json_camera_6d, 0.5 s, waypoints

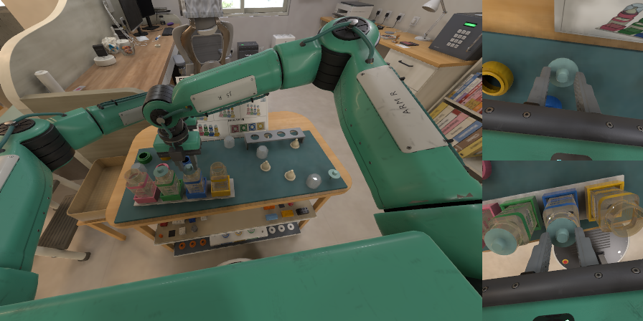R -166 18 506, 0 64 77, 99 -8 7, 33. L -243 -98 743, 0 64 77, 99 -8 7, 33. Base. Camera 1278, 0 -64 -77
{"right": {"position": [-0.166, 0.018, 0.506], "rotation": [-0.106, -0.765, 0.635, 0.994, -0.083, 0.066], "gripper": 0.033}, "left": {"position": [-0.243, -0.098, 0.743], "rotation": [-0.107, -0.762, 0.639, 0.994, -0.083, 0.067], "gripper": 0.033}, "base": [0.000, 0.000, 0.000]}

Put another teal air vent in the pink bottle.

{"right": {"position": [-0.106, 0.001, 0.496], "rotation": [-0.105, -0.766, 0.634, 0.994, -0.082, 0.066], "gripper": 0.033}, "left": {"position": [-0.243, -0.097, 0.743], "rotation": [-0.107, -0.761, 0.639, 0.994, -0.083, 0.067], "gripper": 0.013}, "base": [0.000, 0.000, 0.000]}
